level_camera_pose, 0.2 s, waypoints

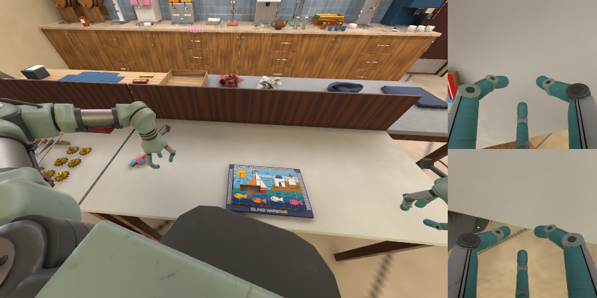R 572 448 156, 0 100 0, 94 0 -35, 44, tips 0 -30 146, 26 15 147, -26 15 146. L -274 531 407, 1 100 0, 100 -1 9, 50, tips 0 33 147, 29 -16 147, -29 -16 147. Base. Head 19 48. Camera 588, 0 75 67, 100 0 0
R643612289500600500594500465044t500500500i500500500m500500500 L431633352501600500600499509050t500500500i500500500m500500500 B500500500 E500500

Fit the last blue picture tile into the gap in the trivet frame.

Rt500501500 L411633357500600501595500531050
